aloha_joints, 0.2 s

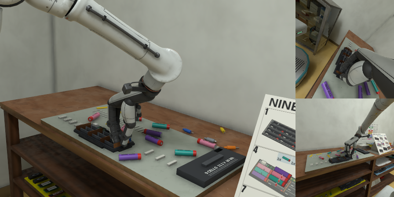R joints 25 20 101 10 92 -150, 531 -79 48, -1 4 -100, 13 99 4, 0, tips 21 55 176, 34 75 178, 9 77 178, -14 61 80, -31 59 72. Torso joints 372. Base. Camera -110 -701 437, 74 61 -28, 64 -76 5
[0.437, 0.343, 1.771, 0.180, 1.604, -2.611, 0.00, 0.021, 0.055, 0.176, 0.034, 0.075, 0.178, 0.009, 0.077, 0.178, -0.014, 0.061, 0.080, -0.031, 0.059, 0.072, 0.372, 0.000, 0.000, 0.000]

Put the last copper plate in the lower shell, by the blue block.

[0.437, 0.343, 1.771, 0.180, 1.605, -2.611, 0.03, 0.021, 0.053, 0.176, 0.034, 0.078, 0.178, 0.009, 0.080, 0.178, -0.015, 0.061, 0.080, -0.031, 0.059, 0.073, 0.372, 0.000, 0.000, 0.000]
